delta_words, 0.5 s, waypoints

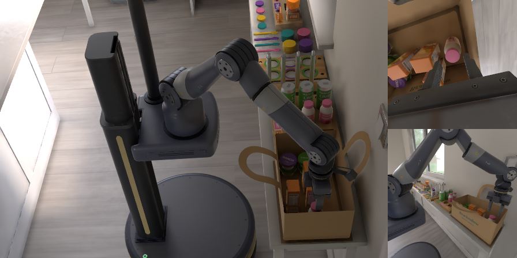R 230 1319 953, -1 100 0, -2 0 -100, 46. Base. Camera 1468, -8 72 69, 99 11 0

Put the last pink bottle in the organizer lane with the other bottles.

R left 1 down 38 B500500500
